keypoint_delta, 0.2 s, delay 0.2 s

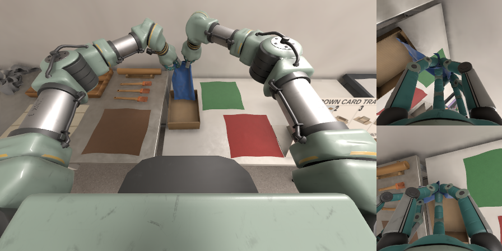R 1 382 650, -15 84 53, 71 46 -53, 2, tips 0 -9 146, 5 5 147, -10 4 145. L -70 395 638, 26 81 52, -25 -47 85, 3, tips 0 9 147, 9 -5 147, -7 -6 147. Base. Head 0 57. Camera 1421, 0 84 54, 100 0 0

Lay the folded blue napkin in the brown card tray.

R501518504500513480494508485t500513493i483488488m515494491 L498518502505513479502506485t500485492i482510488m516511489 B500500500
